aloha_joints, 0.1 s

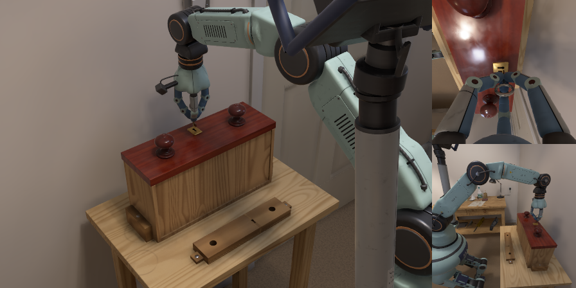R joints -5 34 60 -4 73 36, 607 42 980, 6 -4 -100, 87 -49 7, 1, tips 0 -9 147, 7 4 146, -7 4 147. Torso joints 193. Base. Camera -321 671 1673, 65 -49 -58, -61 -79 -1
[-0.091, 0.586, 1.051, -0.068, 1.266, 0.621, 0.01, 0.000, -0.009, 0.147, 0.007, 0.004, 0.146, -0.007, 0.004, 0.147, 0.193, 0.000, 0.000, 0.000]

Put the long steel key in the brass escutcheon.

[-0.091, 0.602, 1.030, -0.066, 1.286, 0.620, 0.00, 0.000, -0.002, 0.143, 0.000, 0.000, 0.142, 0.000, -0.001, 0.142, 0.193, 0.000, 0.000, 0.000]
